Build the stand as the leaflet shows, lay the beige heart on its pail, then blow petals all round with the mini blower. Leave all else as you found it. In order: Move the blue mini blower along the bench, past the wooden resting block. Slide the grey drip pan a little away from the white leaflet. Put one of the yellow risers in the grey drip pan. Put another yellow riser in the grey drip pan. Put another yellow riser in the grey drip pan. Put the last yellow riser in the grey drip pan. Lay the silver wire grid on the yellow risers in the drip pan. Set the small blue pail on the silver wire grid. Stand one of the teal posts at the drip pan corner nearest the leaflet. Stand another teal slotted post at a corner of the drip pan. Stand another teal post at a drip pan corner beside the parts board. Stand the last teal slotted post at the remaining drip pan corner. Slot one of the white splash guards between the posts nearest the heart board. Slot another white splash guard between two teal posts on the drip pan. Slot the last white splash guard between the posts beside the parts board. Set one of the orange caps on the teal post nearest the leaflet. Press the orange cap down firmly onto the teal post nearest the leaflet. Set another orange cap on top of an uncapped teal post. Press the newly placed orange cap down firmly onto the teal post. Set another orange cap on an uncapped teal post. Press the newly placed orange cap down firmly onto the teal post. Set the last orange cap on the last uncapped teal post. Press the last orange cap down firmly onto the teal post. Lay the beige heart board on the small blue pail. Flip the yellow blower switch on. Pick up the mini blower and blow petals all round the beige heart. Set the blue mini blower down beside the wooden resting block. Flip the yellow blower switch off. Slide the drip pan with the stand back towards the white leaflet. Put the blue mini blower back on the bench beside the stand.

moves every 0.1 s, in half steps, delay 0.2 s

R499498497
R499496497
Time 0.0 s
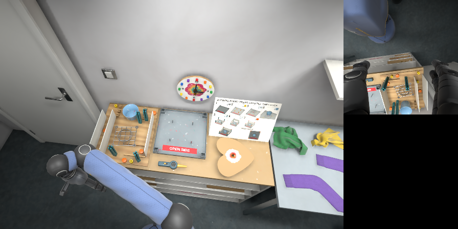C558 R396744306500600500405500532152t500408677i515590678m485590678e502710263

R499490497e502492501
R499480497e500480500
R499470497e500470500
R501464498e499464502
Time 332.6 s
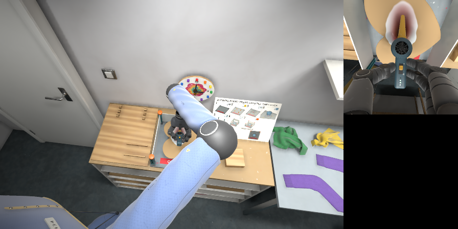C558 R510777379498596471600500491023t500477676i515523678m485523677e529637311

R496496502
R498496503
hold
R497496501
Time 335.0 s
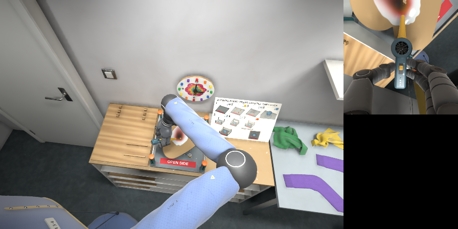C558 R480777376474596488542500409023t500477676i515523678m485523677e545653294

R502498501
R502496501
hold
R500496500
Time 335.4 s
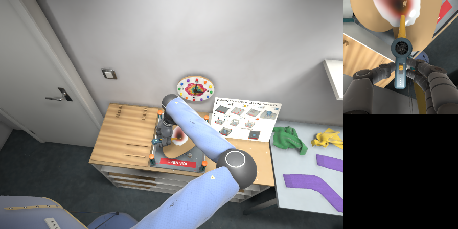C558 R481777376474596488542500409023t500477676i515523678m485523677e545653294

R502498501
R502498501
R499496502
R501496503
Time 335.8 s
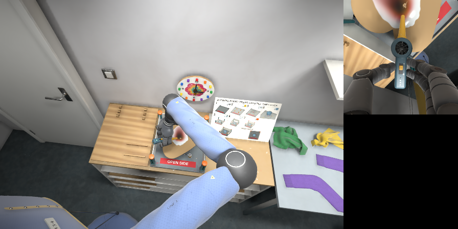C558 R482777376474596488542500409023t500477676i515523678m485523677e545653294

R502496501
R502498501
R502498501
R502496501
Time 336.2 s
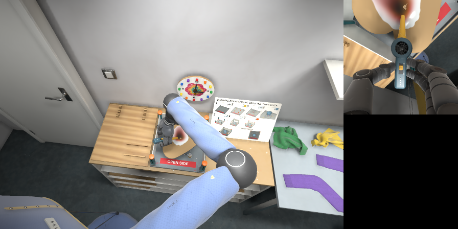C558 R483777377474596488542500409023t500477676i515523678m485523677e545653294

R502496501
hold
R500498500
R502496501
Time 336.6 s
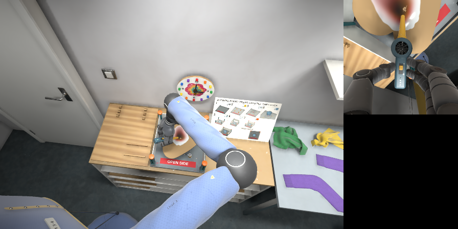C558 R484777377474596488542500409023t500477676i515523678m485523677e545653294

R502496501
R501496503
R502498501
R502498501
